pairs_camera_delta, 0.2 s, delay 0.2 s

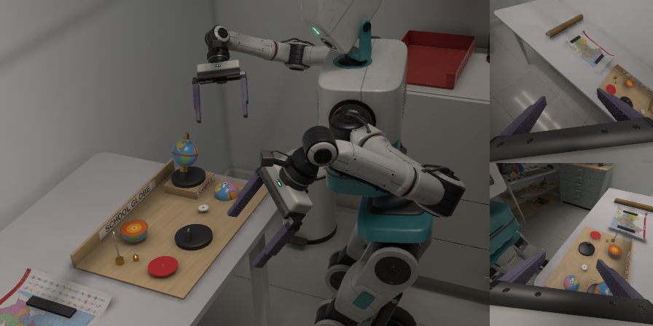R -68 -140 2142, 6 95 -31, -99 10 12, 128. L 4 151 1494, -54 71 46, -37 -69 62, 128. Base. Camera 2018, -8 -85 -52

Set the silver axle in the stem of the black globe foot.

R: position x=+0 y=+1 z=-1 rotation rx=+0.1 ry=+0.0 rz=-0.1 | L: position x=+2 y=+0 z=-1 rotation rx=+0.0 ry=-0.1 rz=+0.2 | base forward=+11 left=+0 turn_left=-4.6
